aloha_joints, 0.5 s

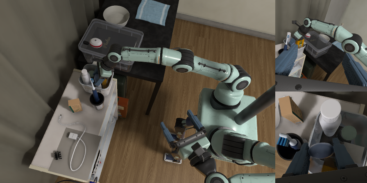R joints -23 65 -35 36 22 55 156, 658 -37 158, 42 20 -88, 43 -90 0, 48. L joints 1 -30 -20 128 59 65 80, 269 189 434, 58 -80 -18, -79 -60 11, 94. Torso joints 325. Camera 405 433 1068, 3 -45 -89, -97 -22 8
[0.012, -0.525, -0.350, 2.227, 1.021, 1.136, 1.398, 1.00, -0.407, 1.135, -0.613, 0.625, 0.389, 0.960, 2.716, 0.51, 0.325]

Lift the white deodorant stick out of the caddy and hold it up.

[0.009, -0.249, -0.362, 2.161, 1.047, 1.036, 1.365, 1.00, -0.387, 0.993, -0.569, 0.615, 0.433, 1.011, 2.684, 0.41, 0.325]
